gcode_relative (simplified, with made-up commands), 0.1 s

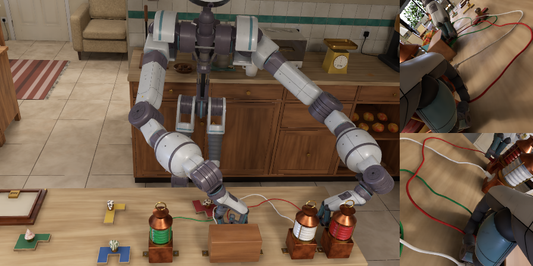R 841 140 39, 16 -6 -99, -4 100 -6, 0, tips 24 48 133, 27 68 136, 9 56 80. L 794 508 38, 17 -10 -98, -19 97 -13, 0, tips 22 -49 134, 30 -66 135, 9 -56 79. Base. Camera 1848 21 1035, -86 -1 -51, -4 100 5

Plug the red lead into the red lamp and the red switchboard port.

T1 G91 G1 X0.9 Y-0.1 Z-0.2
T1 M100 (thumb) -1.2 -6.5 2.6
T1 M100 (index) -1.1 6.4 3.0
T1 M100 (middle) 0.0 -1.0 4.6
T2 G91 G1 X0.4 Y-0.2 Z0.2
T2 M100 (thumb) -0.9 10.0 3.6
T2 M100 (index) -1.8 -9.2 2.5
T2 M100 (middle) 0.0 0.5 5.6
